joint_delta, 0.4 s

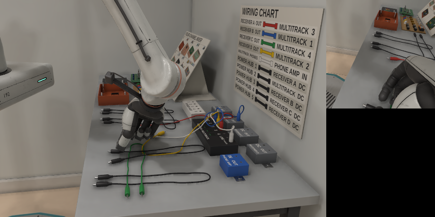R joints 6 53 96 7 78 -139, 461 37 23, -40 -14 -90, -18 98 -7, 3, tips 24 49 155, 26 84 157, 9 62 106, -14 57 94, -31 55 85. Torso joints 589. Base. Camera 748 -704 422, -20 92 -34, 98 21 0

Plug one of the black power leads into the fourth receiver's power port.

R508517513522463495501t500500500i500500500m500500500r500500499l501500501 B500500500
